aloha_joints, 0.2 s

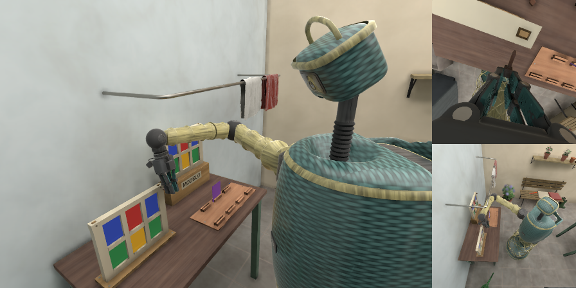R joints 93 73 97 120 109 100 82, 561 -358 282, -20 13 -97, -55 -84 0, 14. Torso joints 644. Base. Camera 356 521 801, 0 -94 -34, -100 1 -3
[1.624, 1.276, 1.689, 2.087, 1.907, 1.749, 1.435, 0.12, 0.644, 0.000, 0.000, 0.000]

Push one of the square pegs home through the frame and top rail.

[1.628, 1.269, 1.688, 2.077, 1.916, 1.754, 1.458, 0.00, 0.644, 0.000, 0.000, 0.000]
